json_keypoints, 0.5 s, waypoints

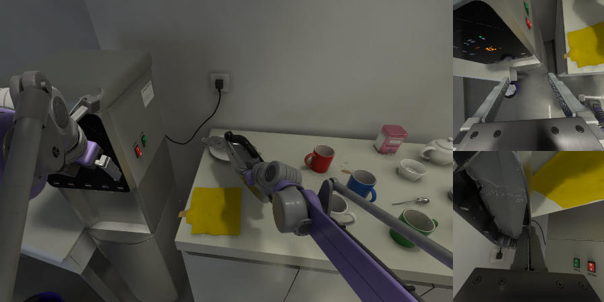R 586 14 322, 68 44 -59, -59 81 -7, 2. L 370 328 505, 45 22 -86, -1 -97 -25, 80. Camera 42 8 854, 77 7 -64, 9 -100 0
{"right": {"points": [505.1, -38.5, 392.9, 592.9, 5.2, 322.8, 580.0, 22.9, 321.2]}, "left": {"points": [315.0, 301.7, 609.0, 369.1, 280.1, 492.8, 369.9, 376.4, 518.0]}}

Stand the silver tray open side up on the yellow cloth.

{"right": {"points": [408.2, 63.7, 363.2, 488.0, 102.8, 281.9, 476.2, 118.9, 280.5]}, "left": {"points": [314.8, 301.8, 609.0, 368.9, 280.2, 492.9, 369.8, 376.5, 518.0]}}
